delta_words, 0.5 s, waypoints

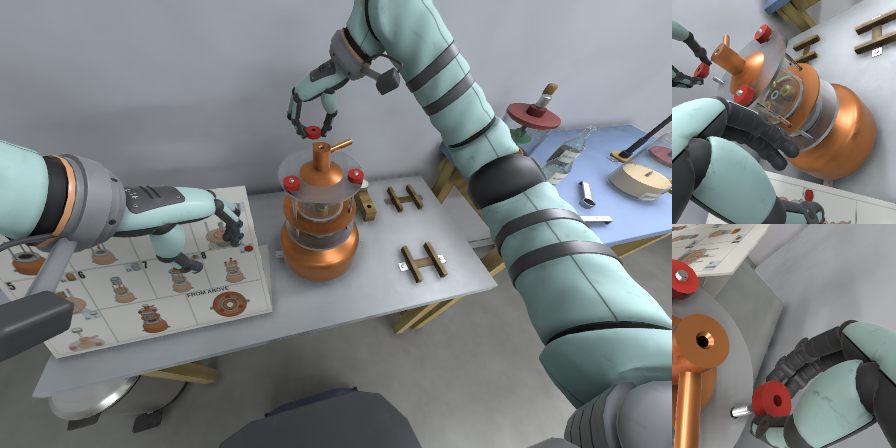R -26 221 389, 0 99 13, -100 0 -3, 21, tips 12 23 104, 20 58 105, 6 57 104. L -133 242 142, 0 100 0, -57 0 -82, 36, tips 13 -15 104, 20 -64 106, 6 -63 105. Base. Head -14 37. Camera 525, 5 79 62, 100 -6 0

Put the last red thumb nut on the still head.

R right 1 down 5 near 1 tipnear 1 tipright 1 close 15t501512497i499493498m500495498 L right 0t500499501i500500500m500499500 B500500500 E500500
